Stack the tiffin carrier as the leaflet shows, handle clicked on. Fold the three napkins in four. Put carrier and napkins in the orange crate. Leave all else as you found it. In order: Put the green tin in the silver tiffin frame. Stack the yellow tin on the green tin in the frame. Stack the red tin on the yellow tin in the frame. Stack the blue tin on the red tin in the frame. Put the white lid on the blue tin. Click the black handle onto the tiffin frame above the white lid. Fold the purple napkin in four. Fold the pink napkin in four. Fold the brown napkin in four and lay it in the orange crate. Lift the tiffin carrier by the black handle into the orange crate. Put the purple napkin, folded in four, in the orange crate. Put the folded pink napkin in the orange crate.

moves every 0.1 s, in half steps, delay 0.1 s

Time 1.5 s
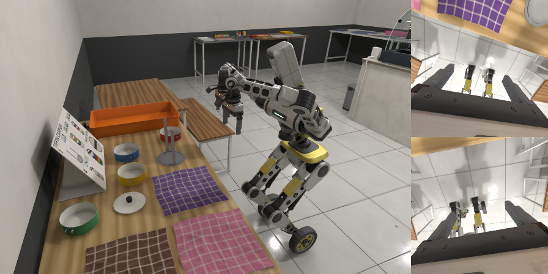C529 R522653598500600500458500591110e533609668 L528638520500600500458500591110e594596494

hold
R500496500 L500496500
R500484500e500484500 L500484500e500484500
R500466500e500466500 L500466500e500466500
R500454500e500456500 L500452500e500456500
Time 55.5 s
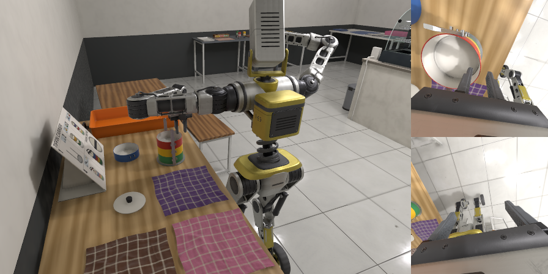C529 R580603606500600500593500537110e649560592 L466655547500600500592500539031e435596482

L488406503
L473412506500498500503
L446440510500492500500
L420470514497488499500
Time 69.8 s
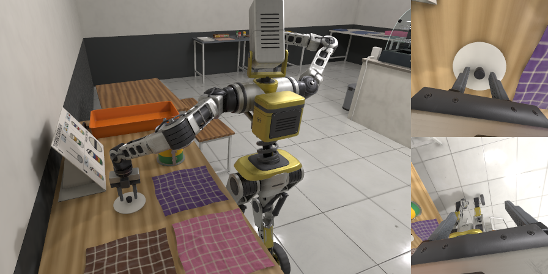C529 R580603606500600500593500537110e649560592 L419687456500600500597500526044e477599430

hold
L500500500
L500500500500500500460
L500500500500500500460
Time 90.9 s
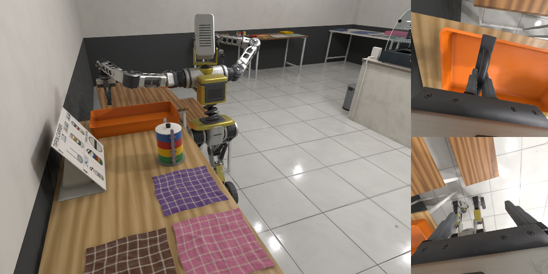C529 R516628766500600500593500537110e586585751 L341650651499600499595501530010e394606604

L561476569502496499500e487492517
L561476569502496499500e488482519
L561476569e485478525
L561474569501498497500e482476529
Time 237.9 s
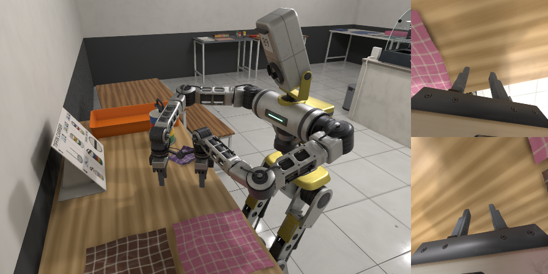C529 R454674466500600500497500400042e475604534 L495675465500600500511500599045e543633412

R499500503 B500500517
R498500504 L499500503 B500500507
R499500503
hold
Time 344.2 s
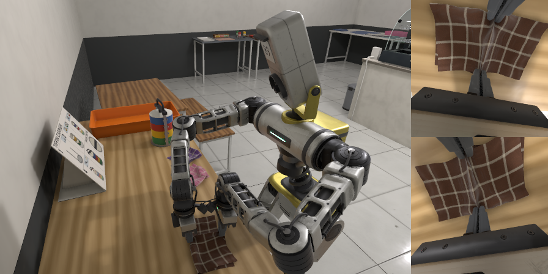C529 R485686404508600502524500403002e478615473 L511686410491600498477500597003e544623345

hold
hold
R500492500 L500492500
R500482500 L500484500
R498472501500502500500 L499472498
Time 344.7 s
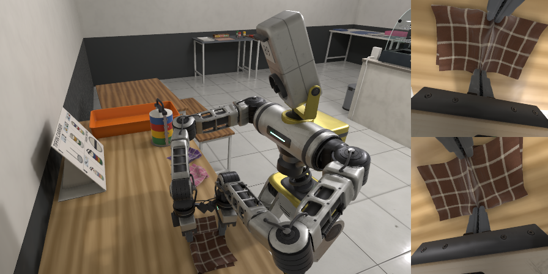C529 R485685404508600502524500403002e478615473 L511685410491600498477500597003e544623345

R498464501 L499464498e496474498
R499452503500502500500 L500452500499502498500
R499444503500502500500 L499444498499504498500
R497442502500502500500 L497442499
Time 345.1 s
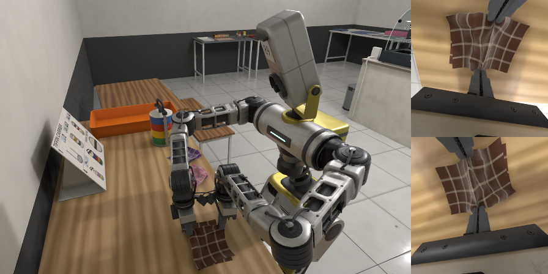C529 R485678404508600501523500403002e477611474 L511677410492600498477500597003e544618345

R496442500500504500500 L494442497500504500500
R492446502500508500500 L490446494500508500500
R487452505500514500500 L488452491500514500500
R483460507500518500500 L482460489500518500500
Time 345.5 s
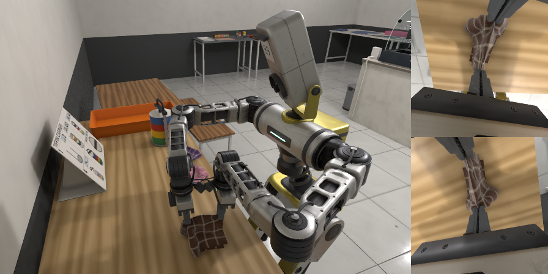C529 R484666404508600501519499402002e476605476 L510665409492600498481500598003e543611344

R481466507500520500500 L480466489500520500500
R480468505502522499500 L479470487500520500500
R478470506500522500500 L478470485500522500500
R478470506500520500500 L478470485500522500500
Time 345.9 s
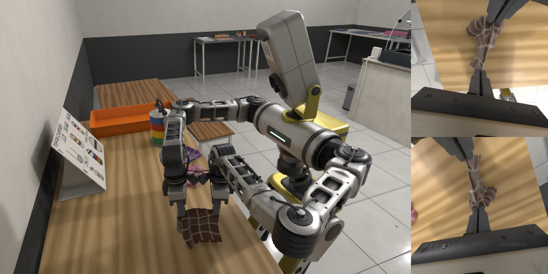C529 R479657406508600500503500400002e476601478 L505657406492600500497500600003e544607343

R479470508500520500500 L477470488500522500500
R478468506500522500500 L478470485500520500500
R479470508500522500500 L478470485500520500500
R481474507500518500500 L481474488500518500500
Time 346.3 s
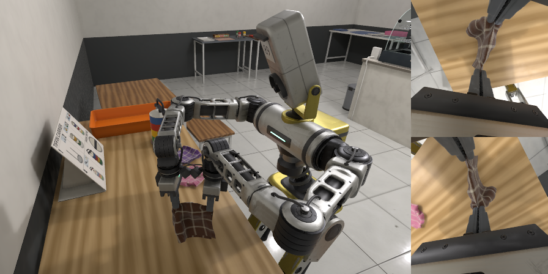C529 R474650407508600498487499401002e475598480 L501650403492600501513500599003e544604343

R484478505500516500500 L483478491500516500500
R488484503500512500500 L487484494500512500500
R492490502500508500500 L493488495500508500500
R496494500 L496494498
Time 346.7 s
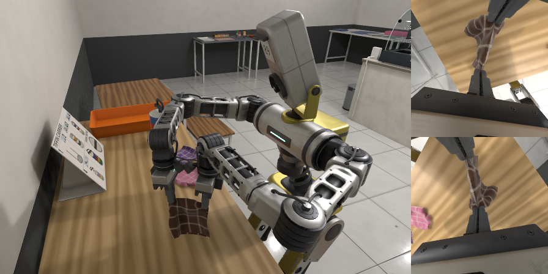C529 R471646408508600497477499403002e476595481 L497646402492600502523500597003e544602343

R498498501
hold
hold
hold
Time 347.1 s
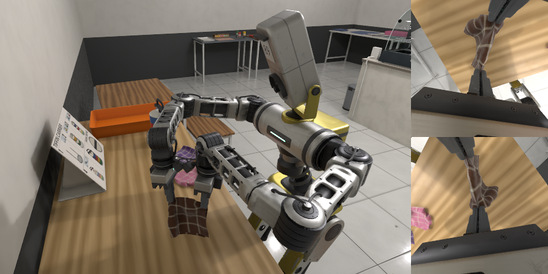C529 R471646408508600497476499403002e476595481 L497645401492600502524500597003e544602343

hold
R500498500 Le502490499
R500490500e502486499 L500490500e501482497
R500472500e502472499 L500472500e499470498
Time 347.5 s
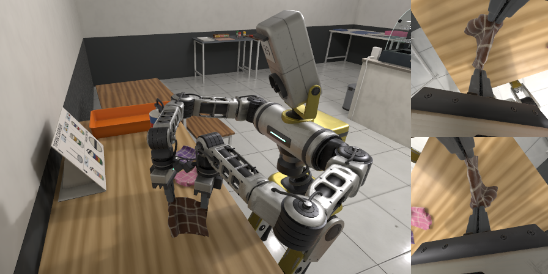C529 R471646408508600498476500403002e476595481 L497645401492600502524500597003e544601343

R500458500e500460500 L500458500e500462500
R500454500e500456500 L500452500e500456500
R500456500e500456500 L500456500e502458499
R500466500e500462500 L500466500e502462499
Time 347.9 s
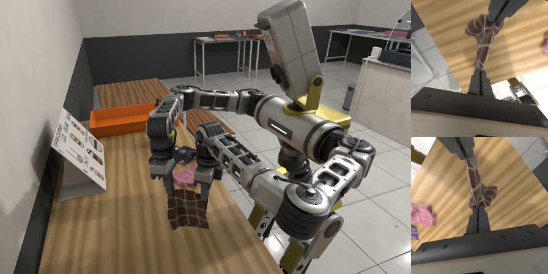C529 R471638408508600497476499403002e476587481 L497637401492600502524500597003e544594343

R500482500e500478500 L500482500e499476498
Le500492500
hold
hold
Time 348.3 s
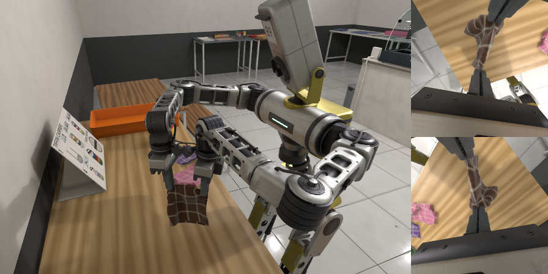C529 R471633408508600497476499403002e476582481 L497633401492600502524500597003e544588343

hold
hold
hold
hold
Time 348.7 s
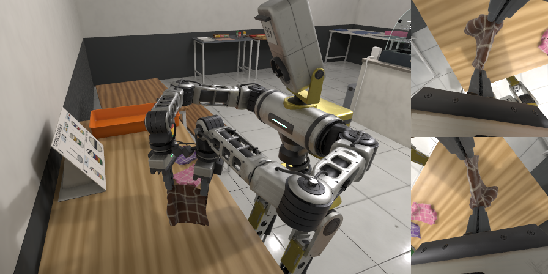C529 R471633408508600497476499403002e476583481 L497633401492600502524500597003e544588343

hold
hold
hold
B497500500
B487500500
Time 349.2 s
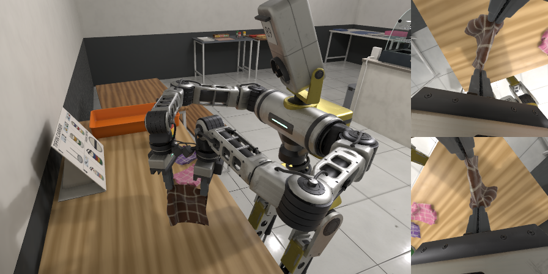C529 R471633408508600497476499403002e476583481 L497633401492600502524500597003e544588343

B476500500
B474500500
B484500500
B495500497
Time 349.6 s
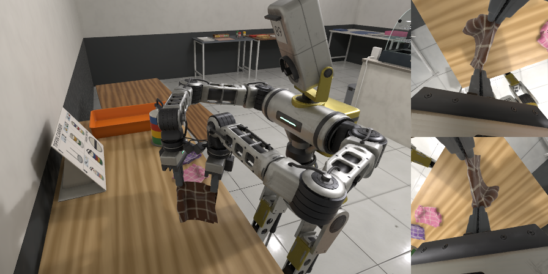C529 R480633412508600497476499403002e483583485 L506632406492600502524500597003e551588346

B501500492
B502500485
L503498501 B501500478
B500500472
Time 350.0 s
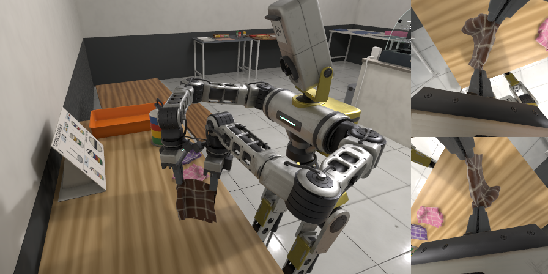C529 R478633414508600497474500404002e484583487 L504633407492600502526500597003e550588348

R498500501 L498500501500502500500 B500500465
B500500459
R499500503 B500500453
B500500447
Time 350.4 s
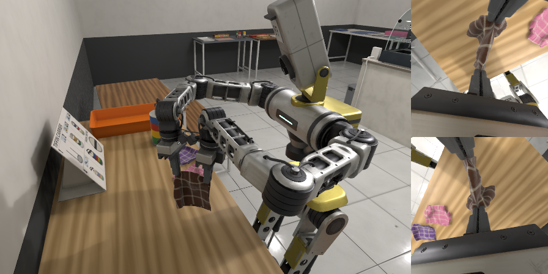C529 R474633428508600496463499407002e488583498 L499633418492600503538500593003e539588352

B500500442
B500500437
B500500432
L501500502 B500500428
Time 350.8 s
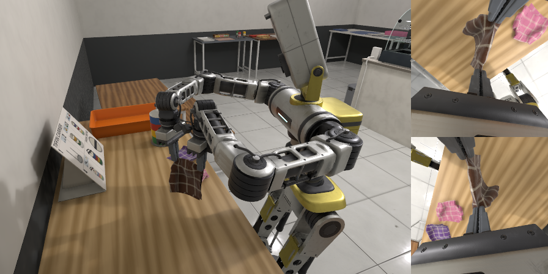C529 R471633449507600495447499415002e497583515 L493633435493600505554500584003e522588363

B500500425
B500500422
R501500502 B500500419
R501500502500502500500 B500500416
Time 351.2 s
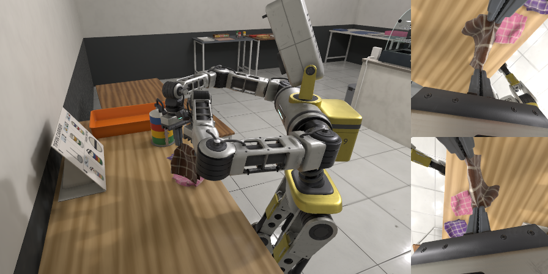C529 R472633477506600494429499429002e512583534 L491633457494600506571500570003e504588380

B500500415
B500500414
B500500414
B500500414
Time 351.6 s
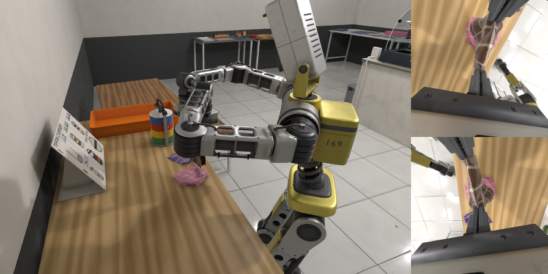C529 R482633506504600492413499450002e534583552 L495633482496600507587500550003e488588405

B500500414
B500500415
B500500417
B500500420
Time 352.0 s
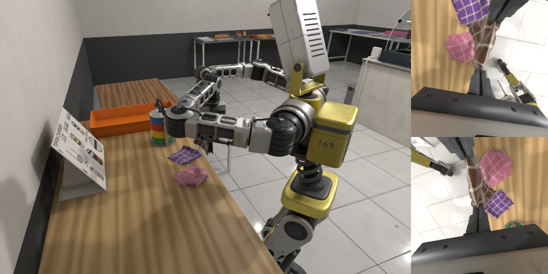C529 R498633532502600492404499474002e560583563 L505633506498600508596500526003e478588433

B500500422
B500500425
B500500429
B500500434
